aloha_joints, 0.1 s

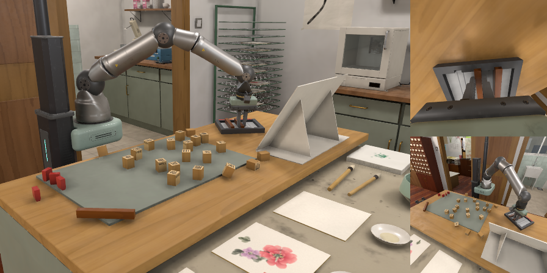R joints 57 53 15 70 -4 60 -97, 485 -466 36, 9 11 -99, -78 63 0, 14. Torso joints 511. Base. Camera -757 -1398 468, 70 65 -30, 68 -73 1
[1.002, 0.925, 0.260, 1.214, -0.072, 1.043, -1.695, 0.13, 0.511, 0.000, 0.000, 0.000]

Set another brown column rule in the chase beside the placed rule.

[0.995, 0.922, 0.253, 1.220, -0.079, 1.034, -1.688, 0.26, 0.511, 0.000, 0.000, 0.000]
